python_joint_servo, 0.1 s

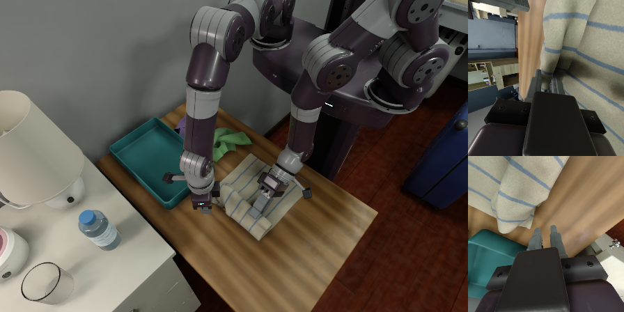R joints -18 77 -11 90 -1 24 -116, 495 -52 43, 0 0 -100, 72 69 0, 20. L joints -35 32 93 59 -147 55 92, 410 70 35, 78 0 -62, -62 1 -78, 20. Torso joints 808. Base. Camera 706 275 790, -43 -42 -80, -68 73 -2
right.servo_j([-0.308, 1.336, -0.184, 1.574, -0.012, 0.416, -2.018])
right.gripper.move(0.020)
left.servo_j([-0.605, 0.555, 1.628, 1.024, -2.561, 0.958, 1.608])
left.gripper.move(0.020)
torso.move(0.808)
base.move(0.000, 0.000, 0.000)

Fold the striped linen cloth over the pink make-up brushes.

right.servo_j([-0.309, 1.327, -0.177, 1.580, -0.012, 0.413, -2.175])
left.servo_j([-0.604, 0.554, 1.629, 1.023, -2.562, 0.958, 1.608])
left.gripper.move(0.018)
